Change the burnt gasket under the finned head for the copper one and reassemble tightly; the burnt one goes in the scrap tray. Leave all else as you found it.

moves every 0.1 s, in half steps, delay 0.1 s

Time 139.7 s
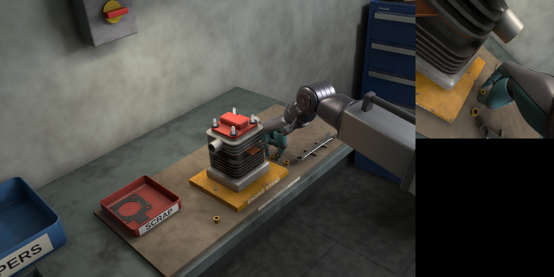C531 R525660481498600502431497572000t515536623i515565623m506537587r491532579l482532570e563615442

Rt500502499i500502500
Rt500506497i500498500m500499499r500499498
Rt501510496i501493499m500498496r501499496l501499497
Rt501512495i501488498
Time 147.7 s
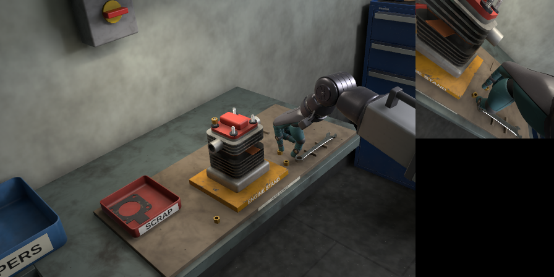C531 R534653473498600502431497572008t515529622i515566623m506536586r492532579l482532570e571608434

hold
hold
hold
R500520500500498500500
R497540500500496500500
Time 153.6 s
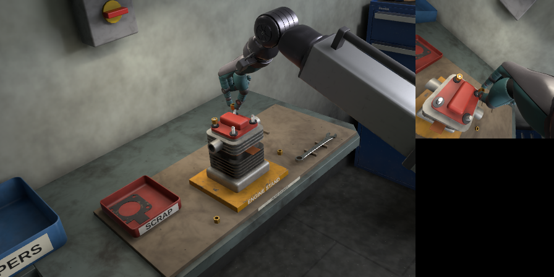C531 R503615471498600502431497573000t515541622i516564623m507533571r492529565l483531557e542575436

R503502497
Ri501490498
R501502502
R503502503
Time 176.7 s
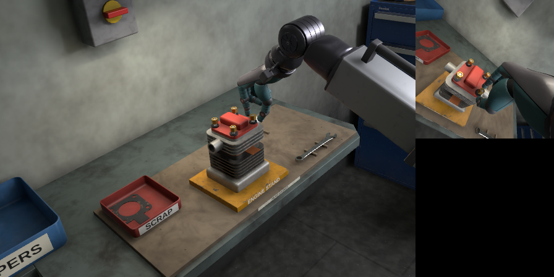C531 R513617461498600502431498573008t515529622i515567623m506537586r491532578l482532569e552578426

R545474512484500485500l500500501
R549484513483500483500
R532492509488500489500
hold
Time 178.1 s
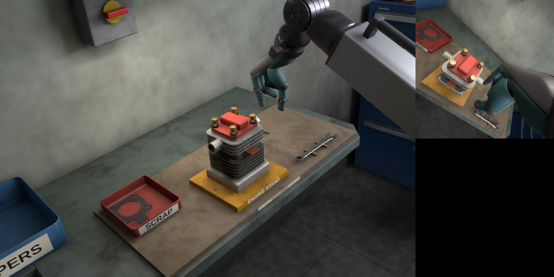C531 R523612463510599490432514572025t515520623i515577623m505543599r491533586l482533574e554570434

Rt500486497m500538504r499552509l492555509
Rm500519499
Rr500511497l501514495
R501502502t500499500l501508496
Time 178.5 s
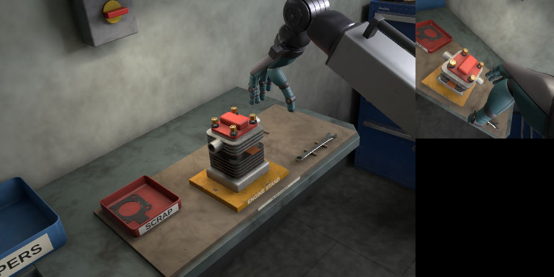C531 R523612463510599490432514572093t515491622i521603619m504603623r487601621l471594602e554570434

R501516502m500501500
R503528497
R519522470
R529508438
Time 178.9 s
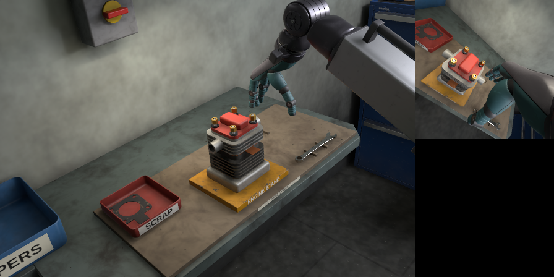C531 R523615462510599490432515572093t515490622i521604619m504605623r487606620l472601599e555572433

R493500424
R447498427
R420500426i502501500
R413502427i501502500m502503500
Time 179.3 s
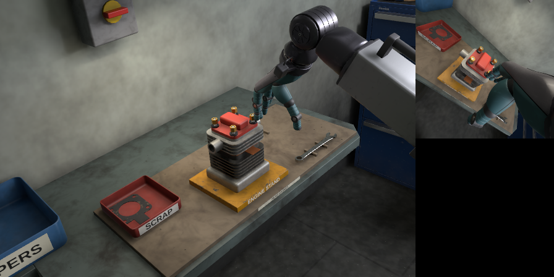C531 R522616448510599490433514573093t515490622i520602619m500602623r487606620l472601598e554574420

R413502427m502502500r502503499
R417500437r501501499
R418500479m503505499
R420500527m501501499r502505498
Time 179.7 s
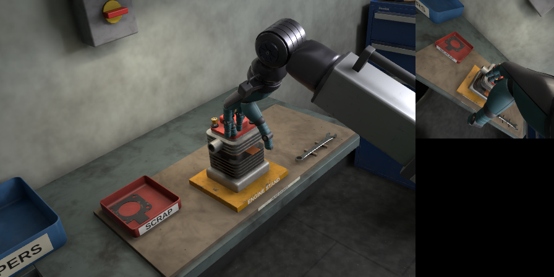C531 R505616432510599490433514573093t515490622i521603619m503604623r484601621l472601598e539574407

R437500562r501502500
R460500577
R511498580
R558498576r500499500
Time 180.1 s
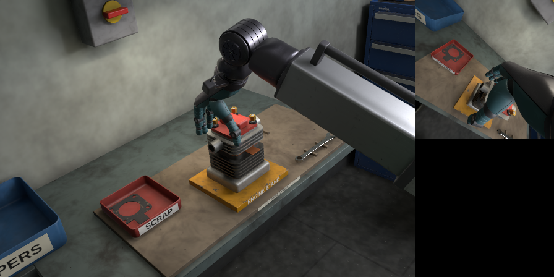C531 R491617442511599489432515572093t515490622i521604619m504605622r488606619l472601598e526573417

R583500574r498501499
R590500576m498498501r497497501
R594500578i497495502m498497501r499498501
R589500566i499496501m499497501
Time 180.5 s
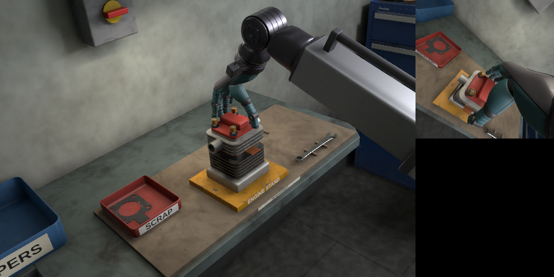C531 R504616457510599489431514571093t515490622i522607618m505607622r488608618l472601598e538573430

R585502527i499496502m497495502
R581502483i495490504m499497501
R563500445i498496502m499500500
R542500426i499500500m500501500
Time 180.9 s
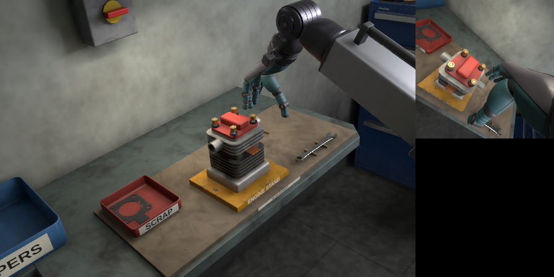C531 R521617464509599490432514572093t515490622i521603619m504605623r487605620l472601598e554573434

R493500424i500501499
R447500427
R422500428
R412500426i502502500m503502499
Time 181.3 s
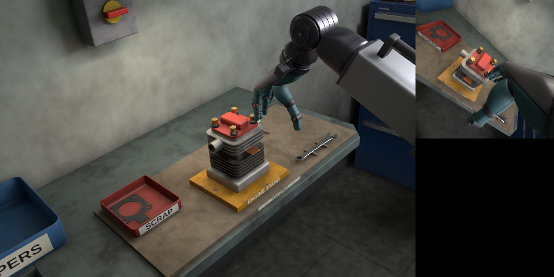C531 R522616448510599490433514573093t515490622i520602619m500603624r487605620l472601598e554574420

R412500426m502502499r502504499
R417500437r501501499
R415500475m504505499
R420502527m502502500r504506498
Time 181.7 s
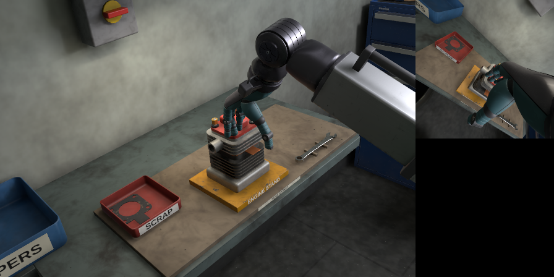C531 R505616432510599490433514573093t515490622i522603619m503604623r484601621l472601598e539574407

R437500562r501502499
R462500578m501500500
R511500580
R558500576
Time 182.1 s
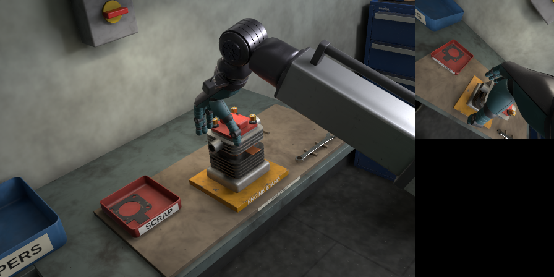C531 R491617442511599489432515572093t515490622i522604619m504606623r488606619l472601598e526573417

R583500574
R590500576r498497502
R592500576m498497501
R589500566i497496501m499497501
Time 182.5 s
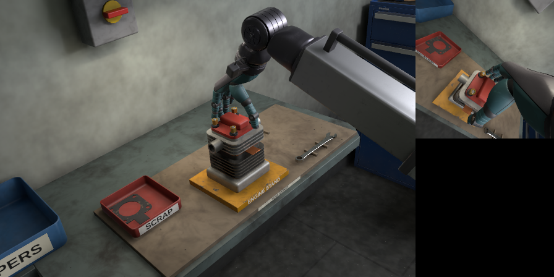C531 R502617455510599489431514571093t515490622i525608617m505607622r488607619l472601598e538573430

R583500526
R581500483i494491503m500498500
R563500445i498495502
R547500433i500500501
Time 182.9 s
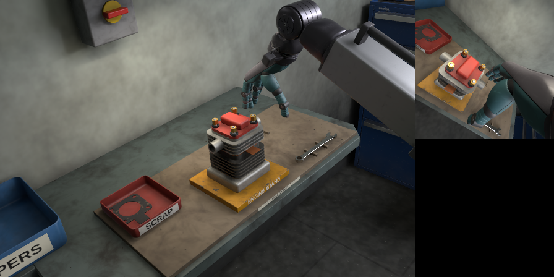C531 R522616463509599490432514572093t515490622i521604619m504604623r487605620l472601598e554573434

R527500455
hold
R501500502
R500500503
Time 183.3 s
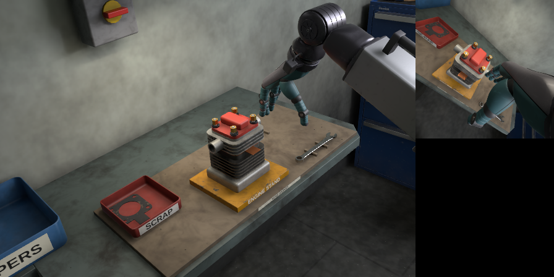C531 R528616454510599490432514572093t515490622i521603619m504605623r487605620l472601598e560574425

R495500497
R468500472
R439500445
R422500428
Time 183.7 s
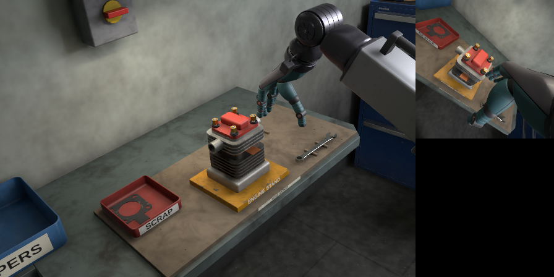C531 R527616453510599490432514572093t515490622i521603619m504605623r487605620l472601598e557574423

R416502425i502502499m502504500r500503499
R415502426m501502500r502503499
R418500436m501502500r501501499
R419500480
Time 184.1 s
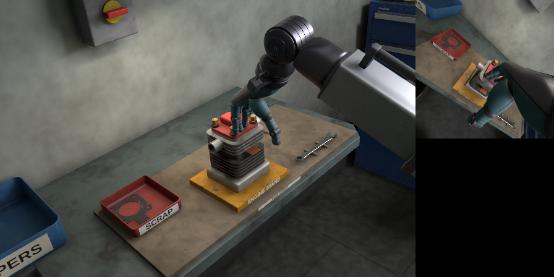C531 R511617437510599490433514572093t515490622i520601620m503604623r487606620l472601598e543574410

R419502525
R437500562
R460498577
R511498580m499499500
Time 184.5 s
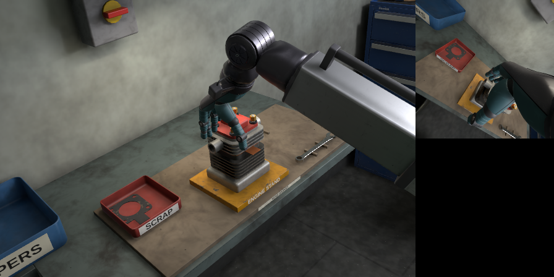C531 R493617437511599490432515572093t515490622i521603619m505606623r487606619l472602598e528573413

R558500576
R583500574r499499501
R590500576r498497502
R592500576
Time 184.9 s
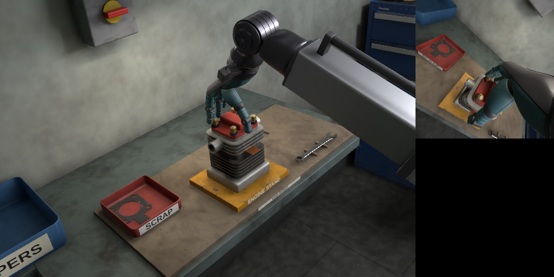C531 R500617453510599489431514571093t515490622i525608617m505608622r488607619l472602598e534573427

R589500566i498496501
R586500526m498494501
R581500483i495491503m500498500
R563500445i498496502
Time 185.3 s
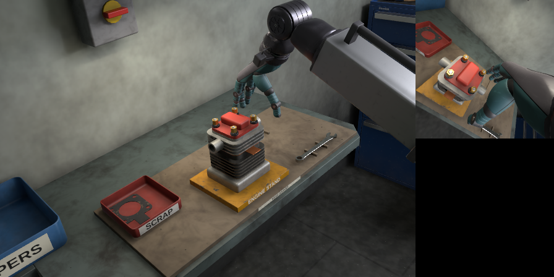C531 R518617466509599489431514571093t515490622i522606618m504605623r487606620l472602598e550573437

R542500426i500500501m500501500
R494500423i500501500
R446500428
R420500429
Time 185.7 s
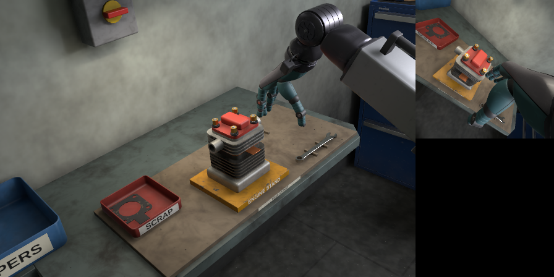C531 R526616451510599490432514572093t515490622i519602619m504605623r487606620l472602598e558574423

R413502427m503502500r501500500
R412502426m503502500r502503499
R418500436r501501499
R415500475m504505499
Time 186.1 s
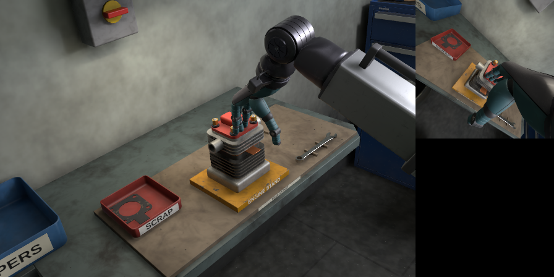C531 R511617438510599490433514573093t515490622i520601620m502604623r487605620l472602598e543574410

R419500525m502502499r502505498
R436500563m500501500r501502499
R460500577m501500500
R511500580
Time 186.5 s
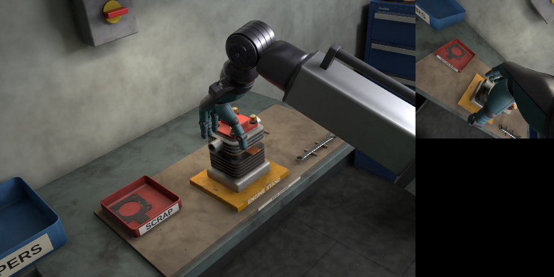C531 R494617435511599490432515572093t515490622i521603619m504606623r487605619l472602598e528573413

R558498576
R583500574r499499501
R590500576
R594500578m498496501r499498501
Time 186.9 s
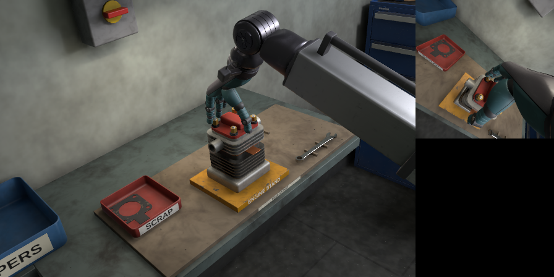C531 R498617451510599489431515571093t515490622i522604619m507610622r488608618l472602598e534573427

R589500566i498496501
R583500526
R581500483i495490504
R563500445i498495502m501500500
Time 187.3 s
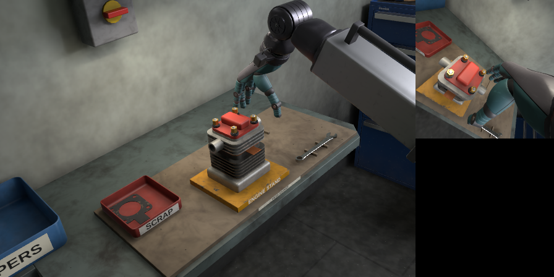C531 R518617466509599489431514571093t515490622i522607618m504605623r487605620l472602598e550573437

R541500428i500499500m500501500
R493500424i500501500
R446500425
R422500428i502503499
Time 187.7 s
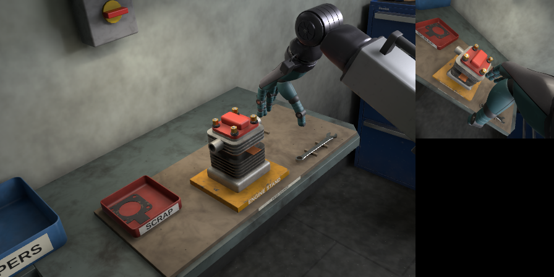C531 R526616452510599490432514572093t515490622i519601619m504605623r487605620l472602598e558574423

R413502427m503502499
R413502427i501501500m503502499
R415500436
R415500475
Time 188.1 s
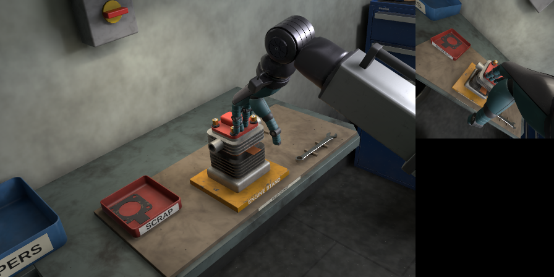C531 R509617436510599490433514573093t515490622i520602619m499601623r487605620l472602598e543574410

R420500527r502505498
R437500562r501502499
R460500577m499500500
R510500579
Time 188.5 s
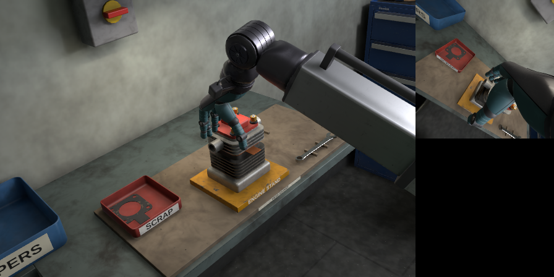C531 R494617436511599490432515572093t515490622i522604619m505605622r487605620l472602598e528573413

R558500576
R583500574
R590500576
R592500576i496496501m500497501r499498501
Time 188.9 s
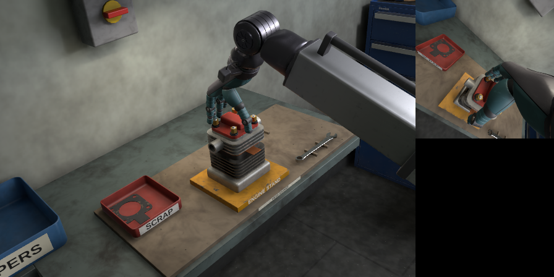C531 R498617452510599489431515571093t515490622i522604619m505609621r488607618l472602598e535573427

R589500566i497496501
R585500527
R579498482i495490504
R563498445i498495502
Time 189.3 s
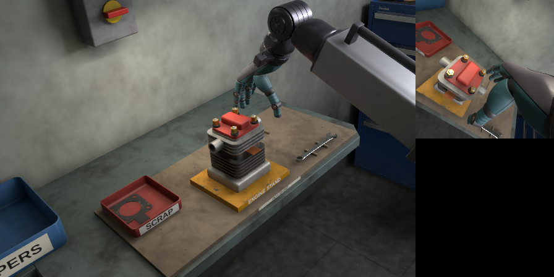C531 R518617466510599489431514571093t515490622i522607618m504605623r487605619l472602598e550573437

R547500433i500500501
R526502454
hold
hold
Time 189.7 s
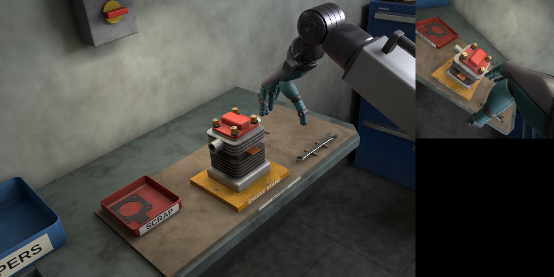C531 R528617455509599490432514572093t515490622i521602619m504605623r487605620l472602598e560574425

hold
hold
hold
R469500471
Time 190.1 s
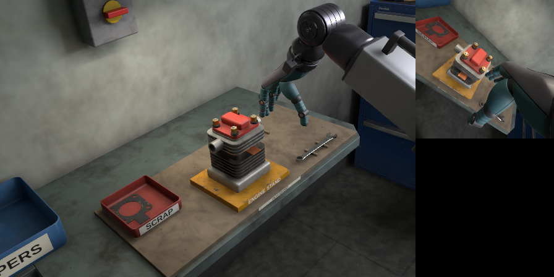C531 R528617454510599490432514572093t515490622i521603619m504605623r487605620l472602598e560574425

R438500440
R420500426
R415500426m502503499
R413500427m501502500r502504499
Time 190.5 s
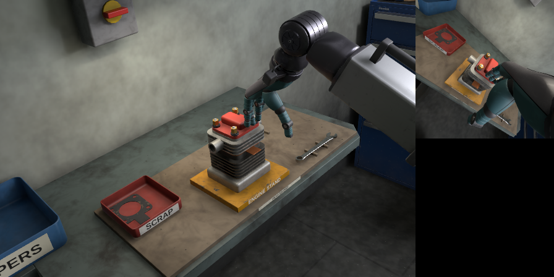C531 R516617442510599490433514573093t515490622i521603619m504603623r486603620l472602598e551574416

R418500436m501502500r501501499
R419500477m503506499
R417502524r506506498
R437500562
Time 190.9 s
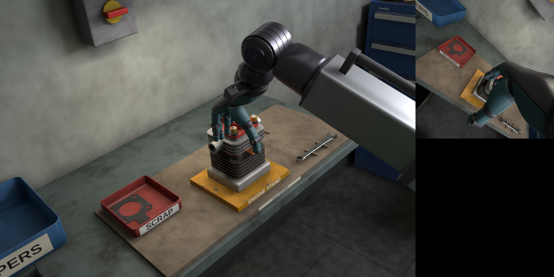C531 R501617432510599490433514573093t515490622i521603619m504605623r486603620l471602598e536574407

R462500578m500499500
R511500580500500503500
R560500575r500499500
R585500574
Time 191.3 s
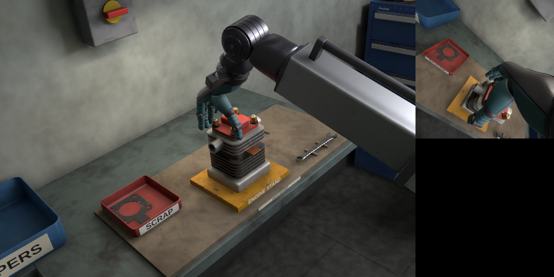C531 R494617447510599489432515572093t515490622i521603619m504605623r490610618l472602598e528573420

R592500576
R594498578i496496502r499498501
R589500566i498496501
R586500526i499495502m497494502
